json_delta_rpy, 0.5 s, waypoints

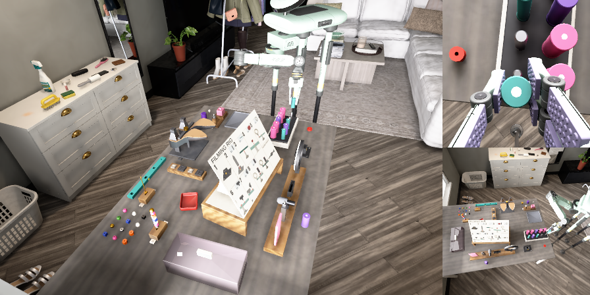R 356 416 162, 31 34 -89, 73 -69 0, 23. Base. Camera 1404 1653 1063, -31 -72 -62, -90 44 -6

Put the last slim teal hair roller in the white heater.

{"arm": {"position": {"x": 12.0, "y": 11.0, "z": -7.8}, "rotation": {"roll": -0.2, "pitch": 0.0, "yaw": -0.5}, "grip": 0.13}, "base": {"forward": 0.1, "left": -0.1, "turn_left": 0.0}}
